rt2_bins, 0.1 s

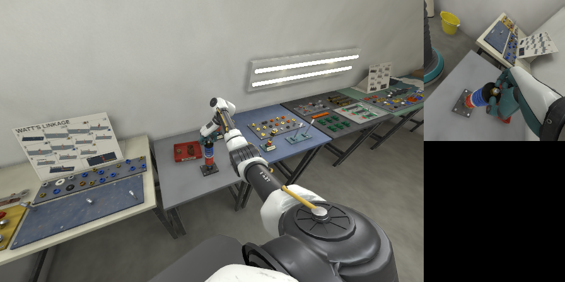R 561 -337 244, 0 0 -100, 21 98 0, 15, tips 17 26 106, 17 68 108, 6 44 74, -10 40 66, -21 39 60. Base. Head -32 43. Camera 64 -49 806, 62 -39 -68, -53 -85 0

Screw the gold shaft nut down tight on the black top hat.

0 128 128 128 128 128 127 217 128 131 127 128 125 128 128 128 128 128 128 128 128 128 128 128 128 128 128 128
